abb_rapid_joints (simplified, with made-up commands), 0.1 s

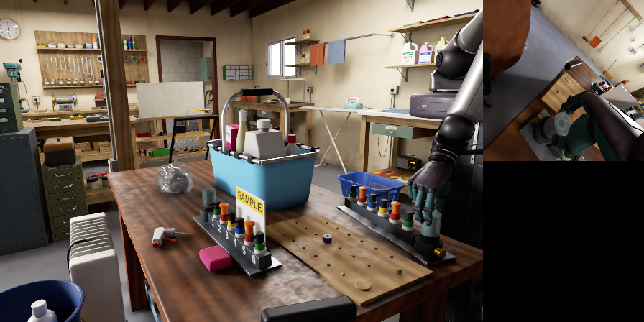R joints -53 65 -18 122 13 -35 30, 407 185 104, 0 -1 -100, 99 11 0, 35, tips 16 21 124, 24 72 125, 6 70 125, -10 41 57, -22 42 51. Torso joints 846. Base. Camera 1166 651 435, -44 -87 -22, -89 45 -3
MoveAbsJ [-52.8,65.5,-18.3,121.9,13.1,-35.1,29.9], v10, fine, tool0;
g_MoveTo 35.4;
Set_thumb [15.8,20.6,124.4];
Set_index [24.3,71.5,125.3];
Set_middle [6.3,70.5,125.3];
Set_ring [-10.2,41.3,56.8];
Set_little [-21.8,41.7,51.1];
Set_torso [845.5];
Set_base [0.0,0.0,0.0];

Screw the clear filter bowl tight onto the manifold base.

MoveAbsJ [-68.7,68.8,-27.3,117.0,47.2,-15.4,32.9], v800, fine, tool0;
g_MoveTo 20.2;
Set_thumb [15.9,35.8,121.6];
Set_index [22.6,64.6,123.6];
Set_middle [6.3,64.0,123.0];
Set_ring [-10.6,41.6,56.7];
Set_little [-21.5,41.8,50.6];
Set_base [0.0,-0.2,0.0];
